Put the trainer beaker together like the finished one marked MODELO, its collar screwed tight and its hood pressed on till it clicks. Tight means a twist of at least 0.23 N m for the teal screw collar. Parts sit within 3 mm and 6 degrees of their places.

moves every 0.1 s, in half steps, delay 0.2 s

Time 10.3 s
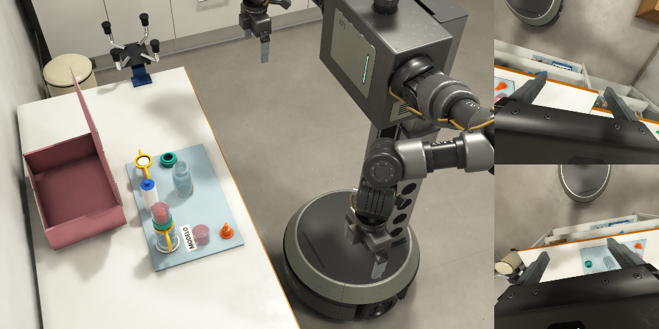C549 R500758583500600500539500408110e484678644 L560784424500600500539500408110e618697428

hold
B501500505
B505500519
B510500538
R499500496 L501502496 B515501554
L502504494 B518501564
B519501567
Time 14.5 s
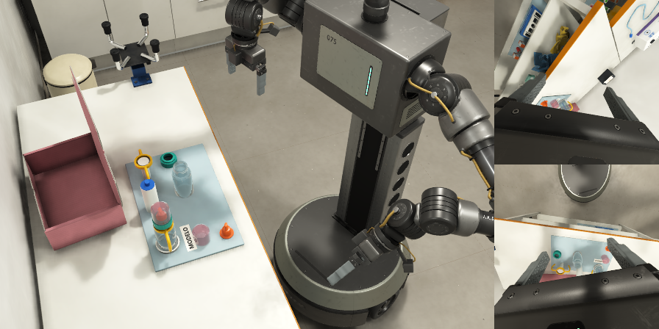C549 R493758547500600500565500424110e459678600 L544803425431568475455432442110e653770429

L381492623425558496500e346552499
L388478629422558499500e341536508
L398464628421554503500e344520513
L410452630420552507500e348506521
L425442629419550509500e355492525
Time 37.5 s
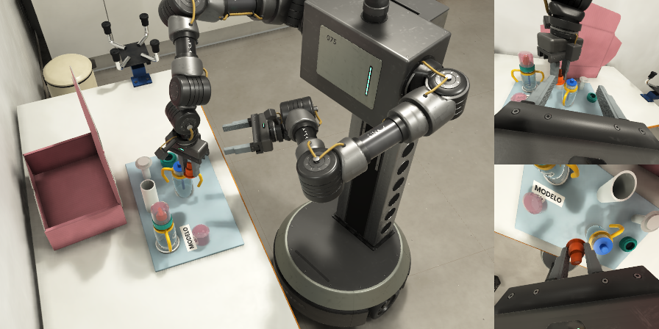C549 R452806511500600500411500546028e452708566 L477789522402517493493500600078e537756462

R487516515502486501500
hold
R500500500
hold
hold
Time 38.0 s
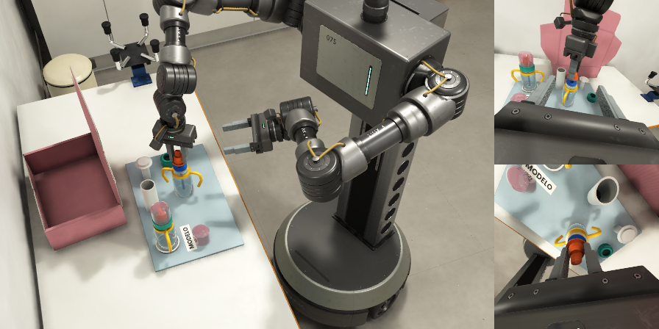C549 R444806519500600500403500524028e448708575 L477789522402517493493500600078e537756462

R500500500
hold
hold
hold
hold
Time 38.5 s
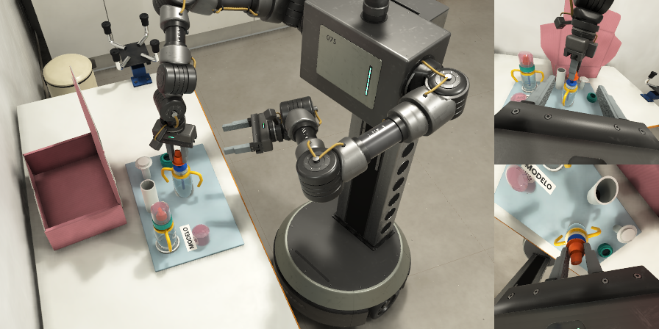C549 R444806519500600500403500524028e448708575 L477789522402517493493500600078e537756462

R499512502
R501524503
R502532501e489532501
R500526500e489532503
R500518500e491524503
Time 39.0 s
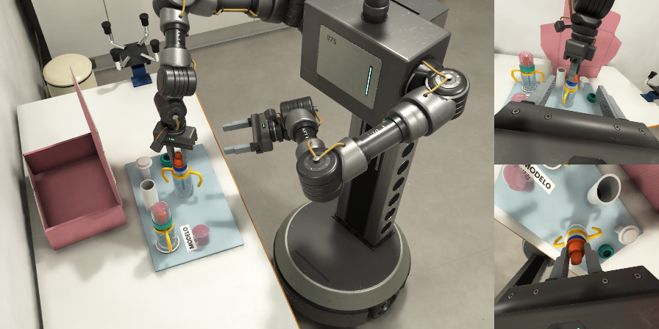C549 R444808519500600500403500524028e448710574 L477789522402517493493500600078e537756462

R500506500500500500514
hold
hold
hold
hold
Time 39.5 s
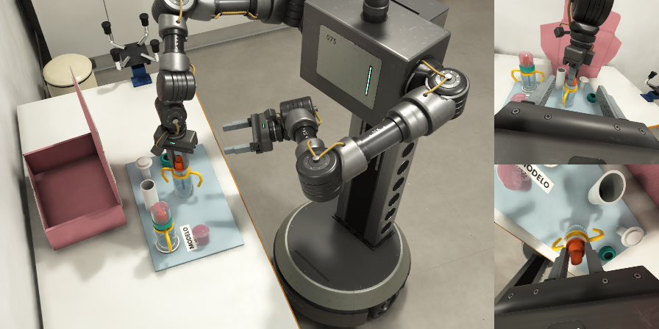C549 R444811519500600500403500525038e446714574 L477789522402517493493500600078e537756462

hold
R500478500
R502458501
R500440500
R500442506500500500503
R489450522500502500500
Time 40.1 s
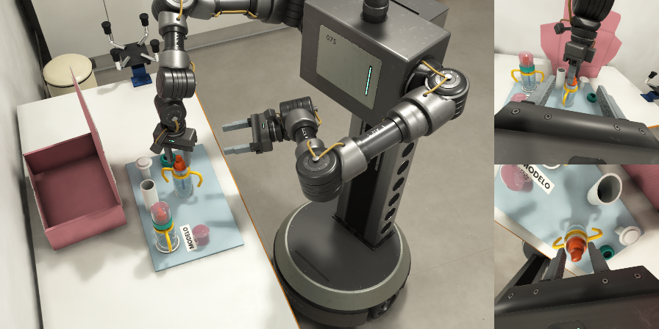C549 R444809519500600500403500525042e447712575 L477789522402517493493500600078e537756462

R479468544500506500508
R466496571500510500500
R459522585500512500505
R458548589501514498500
R461564580501514498506
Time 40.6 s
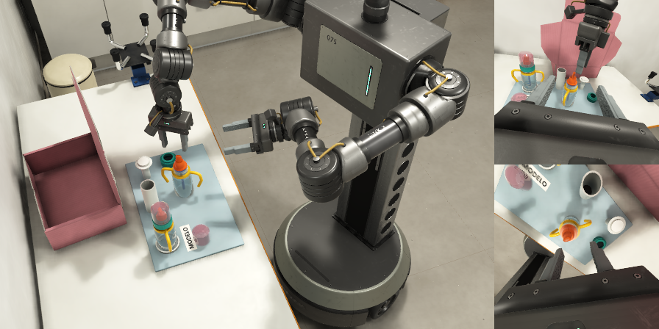C549 R441798526500600500404500528050e446706584 L477789522402517493493500600078e537756462

R468578570500516500500e473562556
R474588559500516500504e476568547
R480594546500514500500
R485594533500512500500
R492580518499508502500
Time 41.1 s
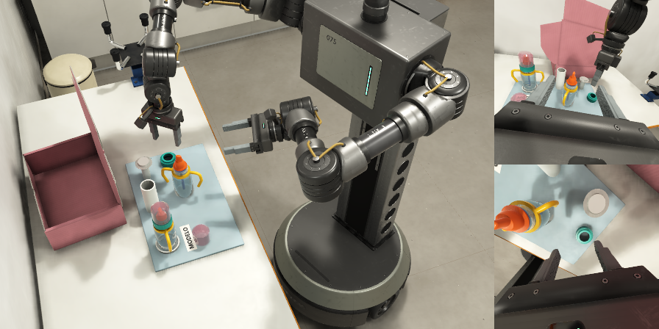C549 R432814545500600500408500539065e439718600 L477789522402517493493500600078e537756462

R496560507499506502500
R500532500
hold
R502502501
hold
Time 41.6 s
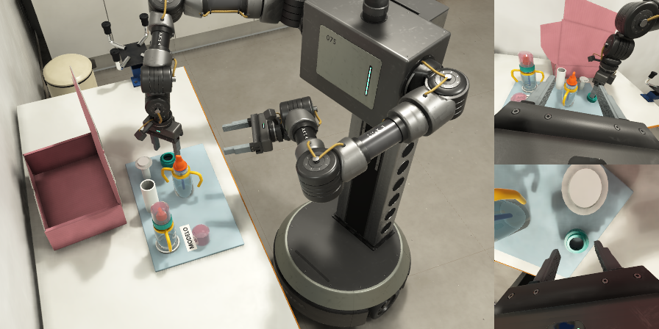C549 R430831550500600500411500546065e437729601 L477789522402517493493500600078e537756462

hold
L500502500
L501508498501500496500
L503520497501498492500e506508494
L505536497501498485500e512516489
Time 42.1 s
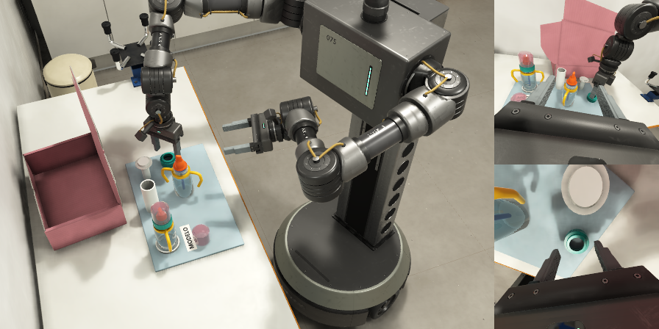C549 R430832550500600500411500545065e437730601 L477789522402517493493500600078e537756462

L507552498501498479500e516524484
L509564503501500473500e522530478
L512572508504504470500e527534475
L514574515506508468500e532540473
L514570521508514469500e535546470
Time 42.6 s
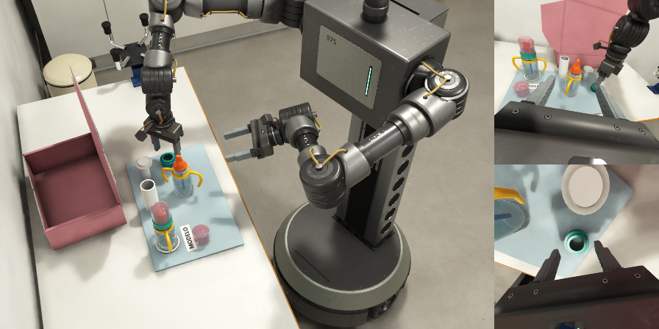C549 R430832550500600500411500545065e437730601 L478798522405530492491501600078e540761459

L512560527511518474500e544546470
L507548530512522483500e546546469
L499532527513524492500e549546468
L491514520514526503500e552546471
L485498508513524513500e556546472
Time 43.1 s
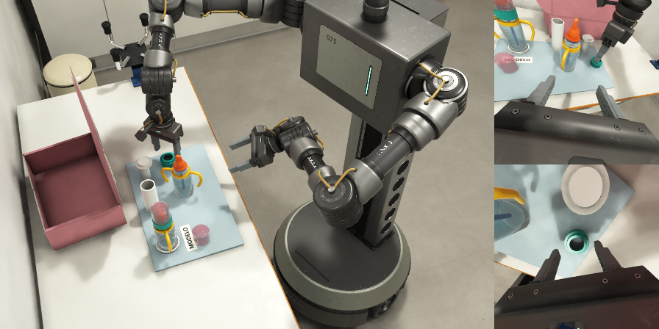C549 R430832550500600500411500545065e437729601 L480813526414550502500496600078e549772453

L480486491510518520500e559548475
L478476476506512527500e557544481
L480470464500508532500e554542484
L484472454496502532500
R500500500 L485474449494498532500
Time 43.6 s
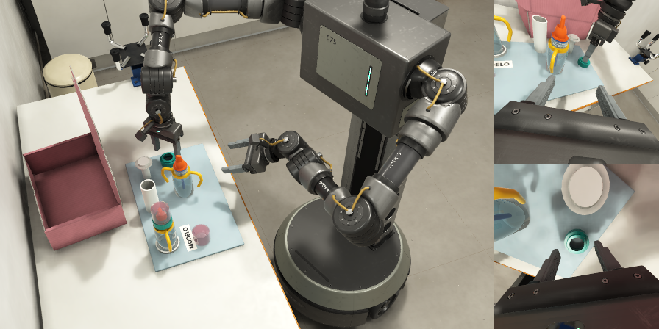C549 R430832550500600500411500545065e437730601 L477814527412542523520487597078e561783447

L490476448492494529500
L496480454492494523500
L499486466494494517500
L500492481
L500496494
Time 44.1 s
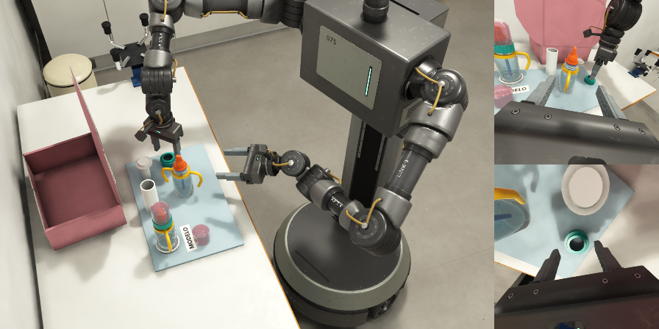C549 R430832550500600500411500545065e437730601 L474808516404521520520498598078e572790444

hold
hold
hold
R500520500
R498540499
R500550500
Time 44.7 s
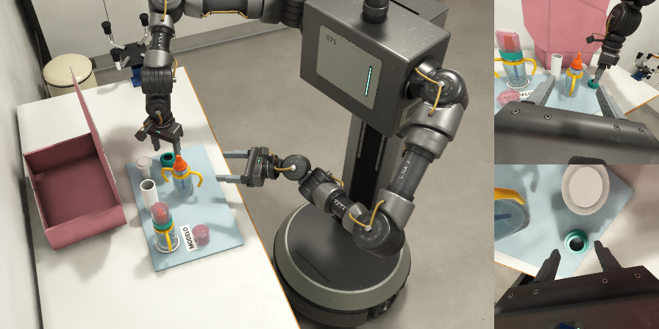C549 R430832550500600500411500545065e437730601 L474807513403518519519500598078e573791444

R499542497500500500500
R500528500e499526497
Re498522506
R500502500
L500500500
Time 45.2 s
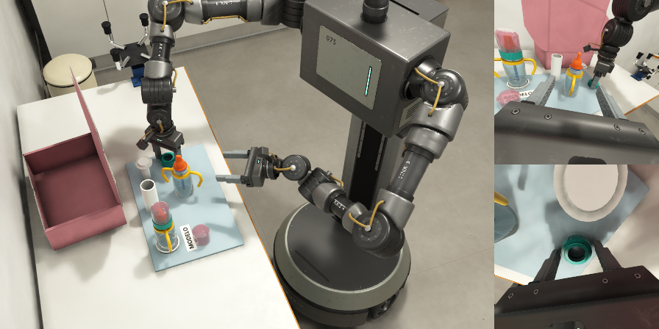C549 R430841549500600500411500545065e436736599 L474807513403518519519500598078e573791444

hold
R501498498500500500483
hold
hold
hold
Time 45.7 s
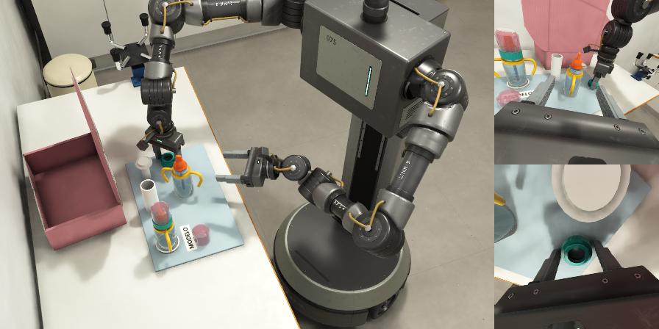C549 R429841549500600500411500546065e436738600 L474807513403518519519500598078e573791444

hold
hold
R500474500500492500495 L482520504
R501446498500482500500 L464538507
R503414491500464500500 L454548510
R509398484501448498500 L461540508
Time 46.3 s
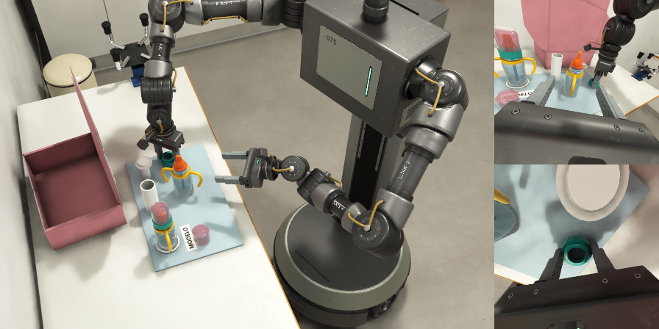C549 R429838549500600500410500543051e436737600 L472810514403518519519500598078e573792444

R514388471500430500500 L475526506
R521390463502420501500
R525396449502412501500 L498502499
R530402442503412499500e527424452
R533412431501412498500e530430441
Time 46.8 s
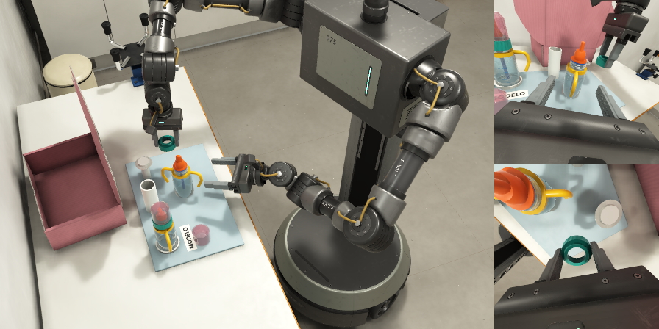C549 R432814544500600500400499492051e438721600 L465816515403518519519500598078e569795450

R536424423500416500500e535438434
R540446418500428500500e535456427
R539466420500440500500
R530496441500458500500
R517518461500474500500
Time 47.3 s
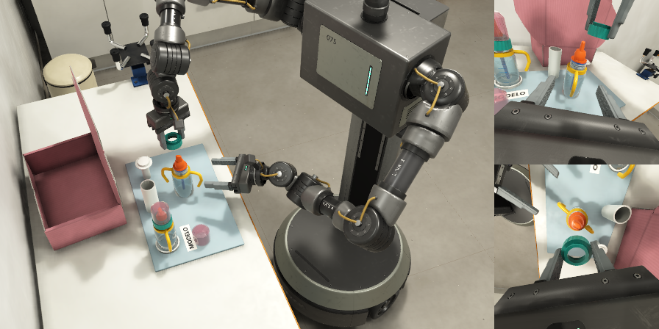C549 R440796528500600500424500435051e446705585 L465817515403518519519500598078e569795450

R507524485498488499500
hold
hold
R502500501500500500500
L503500499499500502500
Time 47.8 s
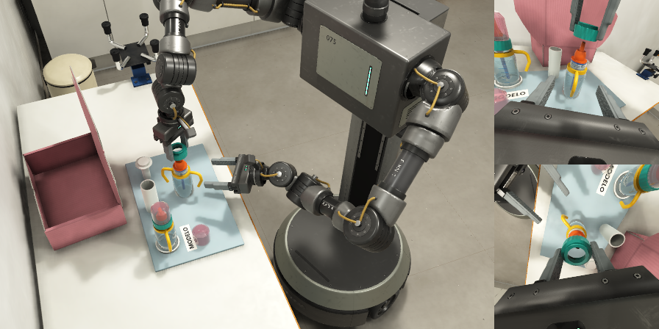C549 R444798519500600500440500420051e448706577 L465817515403518519519500598078e569795450

hold
hold
hold
hold
R500498500
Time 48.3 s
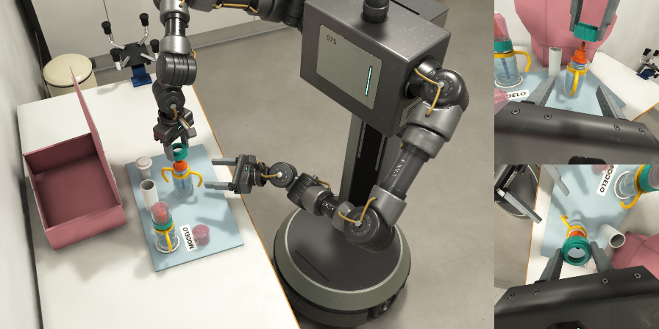C549 R444798519500600500440500420051e448706577 L465817515403517519519500598078e569795450

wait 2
R500520500 L484522505
R500542500 L463544509
R500556500 L437562513e459514547
R498552499 L419556515e448508556
R498540499 L421536516e448502554
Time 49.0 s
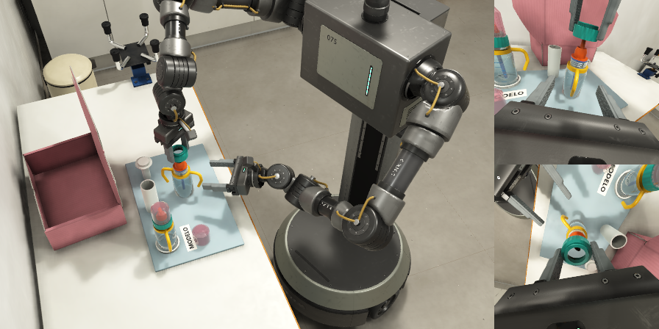C549 R445801519500600500440500420051e448708576 L462820516403517519519500598078e567796453

R499530502 L434516514
R502520501 L451502509
R504520501 L460500508
L473500504
R500508500 L486500504
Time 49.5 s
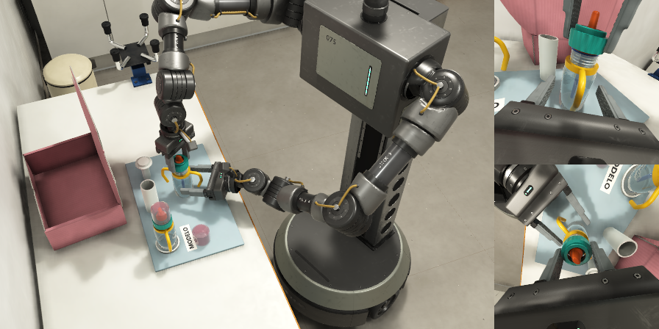C549 R444811519500600500440500420051e446714575 L445828519403517519519500598078e556797464

hold
hold
L500500500501500498475
hold
hold
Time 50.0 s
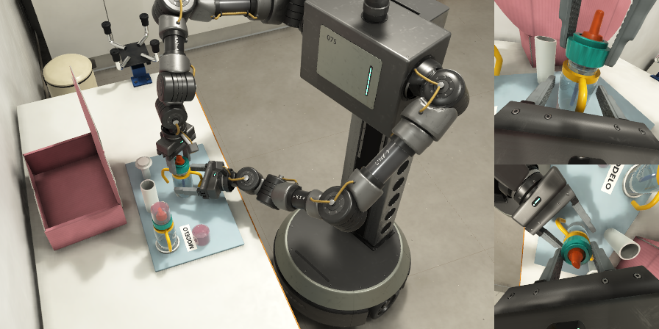C549 R444812519500600500440500420051e446715574 L442828520403517519519500598078e554797467

hold
hold
hold
R500502500500542500500 L502500501500500500495
R500502500500584500500
R498504499500614500500
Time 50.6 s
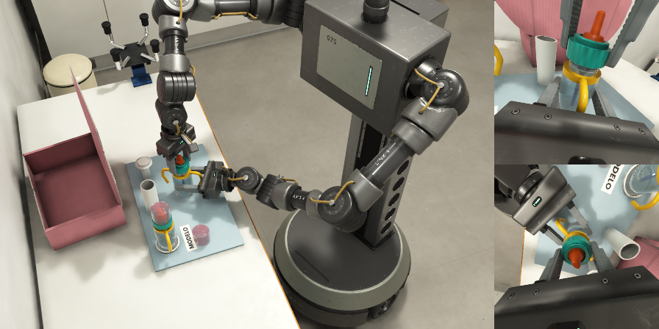C549 R444812519500600500440500420051e446715575 L442828520403517519519500598056e554796467

R498504499500616500500
R500504500500616500500e494518504
R500504500500616500500
R500504500500618500500
R500504500500618500500e497508501
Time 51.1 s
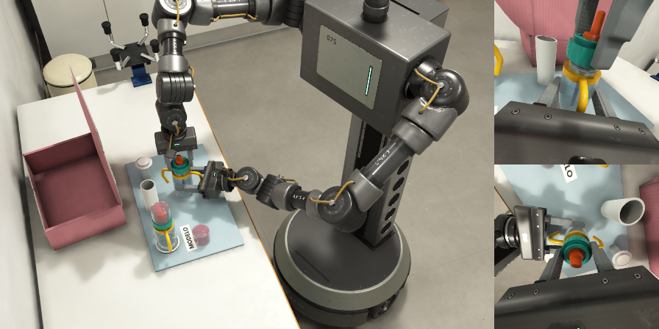C549 R444813519500600500401500489051e444720576 L442828520403517519519500598056e554796467

R500504500500616500500
R500504500500616500500e497506501
R500504500500618500500e500500500
R500504500500616500500
R500504500500616500500e501502498
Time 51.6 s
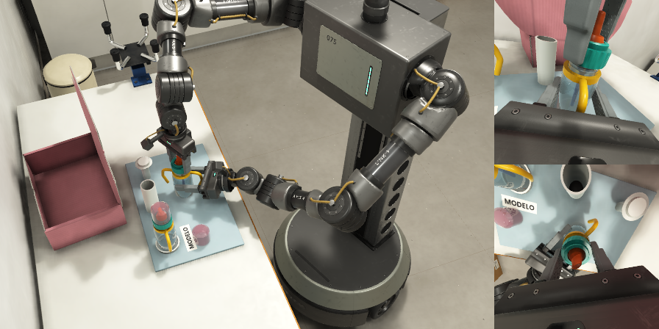C549 R444813519500600500435500576051e444722576 L442828520403517519519500598056e554797467

R500504500500618500500e500500500
R500504500500618500500
R500504500500618500500e501500498
R498504499500616500500
R498504499500616500500e501498498
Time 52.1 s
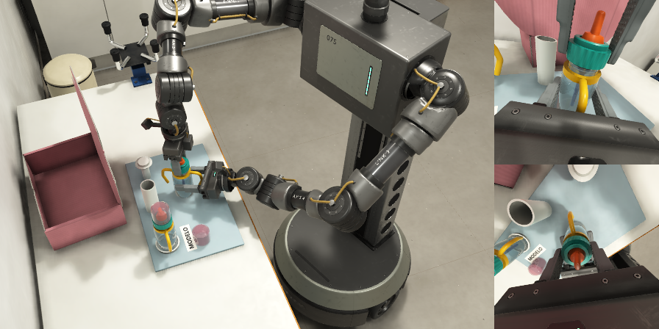C549 R444813519500600500524500597051e444722576 L442828520403517519519500598056e554797467

R500504500500618500500e501502498
R500504500499618502500
R500504500499616502500e501502498
R498504499500616500500
R498504499500618500500e501498498
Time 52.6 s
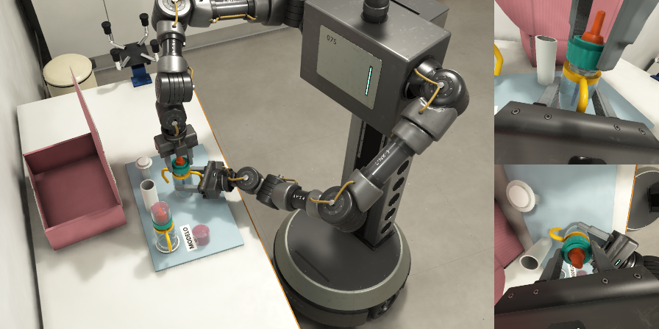C549 R444813519500600500593500535051e444722576 L442828520403517519519500598056e554797467

R498504499500618500500e501500496
R498504499500618500500
R498504499500610500500
R498504499500574500500
R498502499500534500500
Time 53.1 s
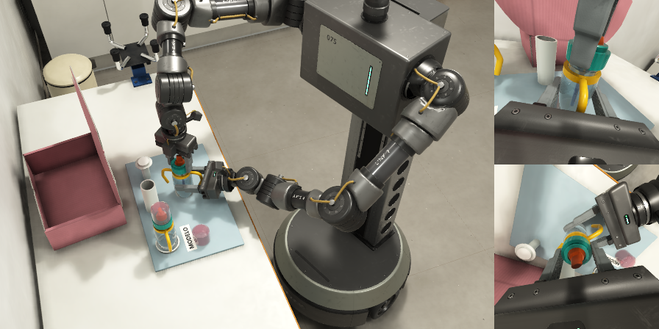C549 R444813519500600500583500444051e444723576 L442828520403518519519499598056e554796467

hold
hold
R498502499500500500513
hold
hold
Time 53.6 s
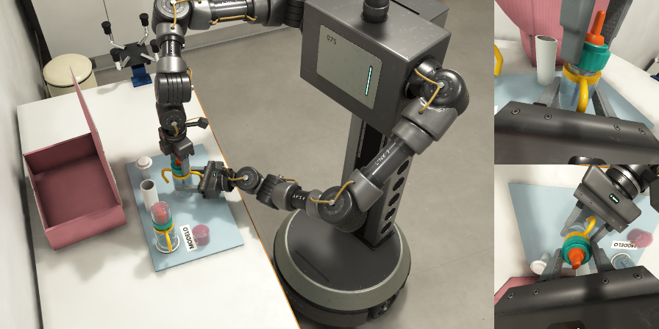C549 R444813519501600500560500420051e443725577 L442828520403518519519499598056e554796467

R500502500
R502500501500494500500 L500500500
R502498501500458500500e503486497
R500496500500416500500
R500496500499388502500
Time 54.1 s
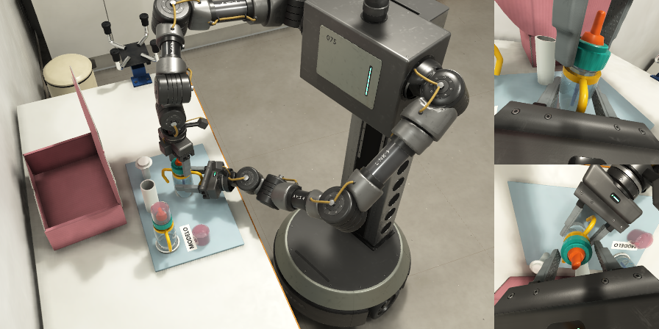C549 R444814519501600500563499422064e443725577 L442828520403517519519500598056e554796467

R500498500500382500500e508476494
R500500500500382500500
R500500500500384500500
R502500501500382500500e509476492
R500498500500382500500
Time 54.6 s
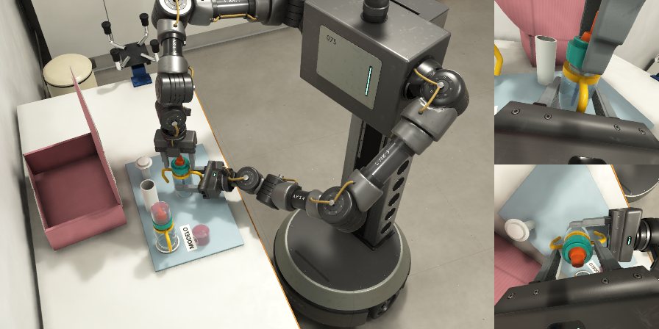C549 R444813519500600500600500492064e444720575 L442828520403517519519500598056e554797467

R500498500500382500500
R500500500500382500500e503492497
R500502500500382500500
R500500500500384500500e500502500
R500500500500382500500
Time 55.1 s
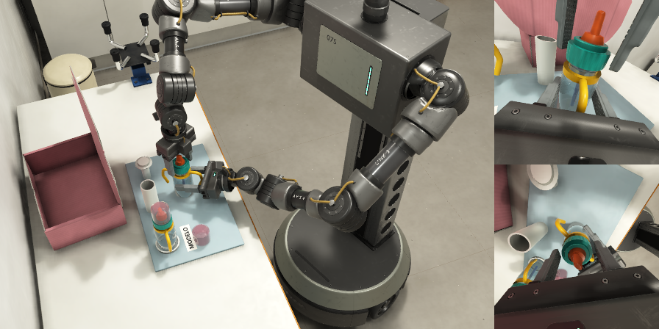C549 R444813519500600500554500584064e446715574 L442828520403517519519500598056e554796467

R500500500500382500500e499502502
R500498500500380500500
R500500500500382500500e500498500
R500500500500382500500e497504501
R500500500500382500500
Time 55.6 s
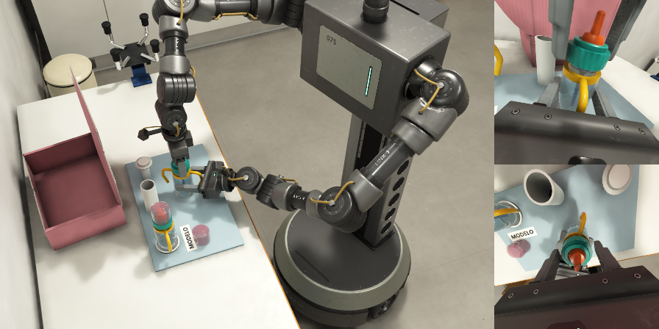C549 R444813519500600500460500592064e447715574 L442828520403517519519500598056e554797467

R499500502500384500500e497506503
R500498500500382500500
R500500500500382500500e497506501
R501500498500390500500
R500500500500426500500
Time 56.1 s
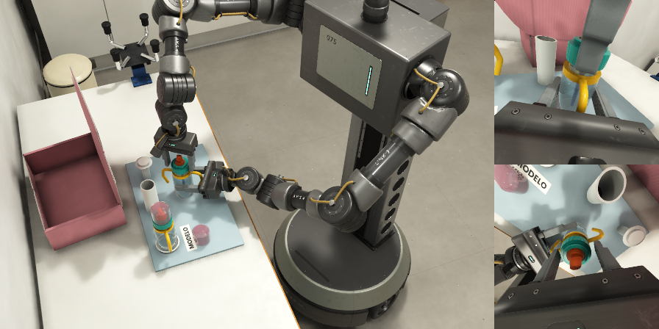C549 R444813519500600500402500518064e446715574 L442828520403517519519500598056e554796467

R502500501501466498484
hold
R500500500500500500500
hold
hold
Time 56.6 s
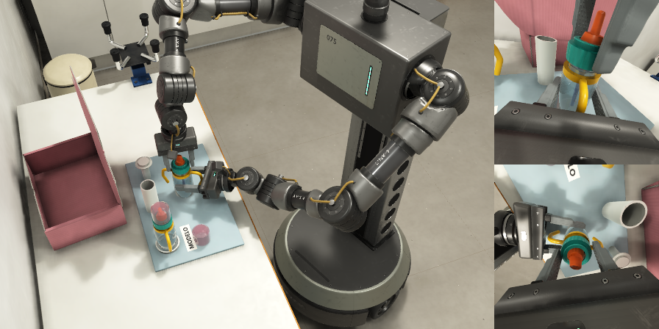C549 R444813519500600500403500475059e447714574 L442828520403517519519500598056e554796467

hold
R500500500500544500495
R500500500499588502500
R500500500499616502500
R500500500499616502500
R498500499500618500500
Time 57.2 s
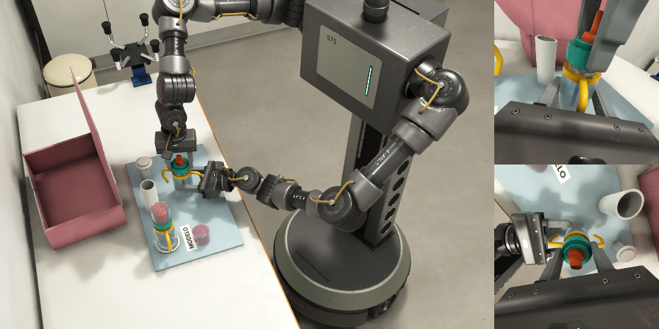C549 R444813519501600500400501492051e446716574 L442828520403517519519500598056e554796467

R500500500500616500500
R500500500500618500500e495520503
R500500500501618503500
R500500500501618503500e501500498
R500500500500618500500
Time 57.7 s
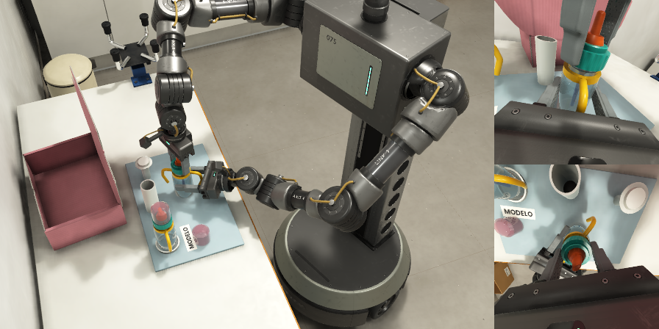C549 R444813519501600500445500583051e444722576 L442828520403517519519499598056e554796467

R500500500500618500500e503492499
R500500500500618500500e503494499
R500500500500618500500
R500500500500618500500e501500498
R500500500500618500500
